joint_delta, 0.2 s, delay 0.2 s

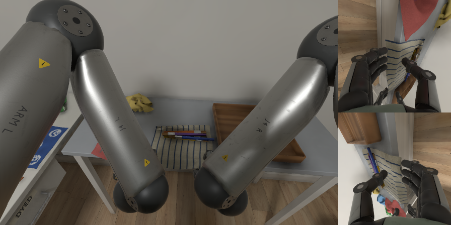R joints 116 1 -133 139 -75 -48 53, 467 -91 26, 72 6 -69, -70 7 -72, 32, tips 0 -26 145, 23 24 146, 0 24 147, -23 24 146. L joints 118 -5 -134 141 -74 -47 59, 454 87 24, 72 -6 -70, 70 5 71, 31, tips 0 25 145, 23 -24 146, 0 -24 147, -23 -24 147. Torso joints 615. Base. Camera 140 7 550, 75 7 -66, 9 -100 0

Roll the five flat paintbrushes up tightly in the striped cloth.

R573620566505586637313502t500499500i500501500m500501500r500501500 L572636568495594638291502t500501500i500499500m500499500r500499500
